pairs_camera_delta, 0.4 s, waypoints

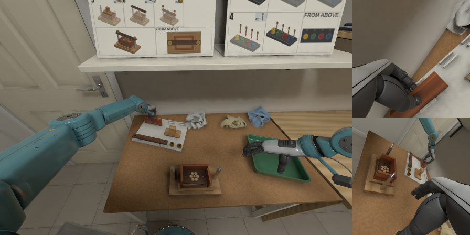R 325 166 445, 0 73 68, -81 -40 42, 96, tips 15 -12 123, 21 106 124, 4 106 125. L -160 5 796, 0 73 69, -26 66 -70, 9, tips 16 -36 124, 21 -61 126, 4 -60 126. Base. Head 11 43. Camera 617, 0 -73 -68

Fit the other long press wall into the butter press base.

L: position x=+0 y=+0 z=+0 grip=-9 thumb thumb_x=+1 thumb_y=-14 thumb_z=-3 index index_x=+0 index_y=+6 index_z=+0 middle middle_x=+0 middle_y=+8 middle_z=-2 | base forward=+0 left=+0 turn_left=+0.0
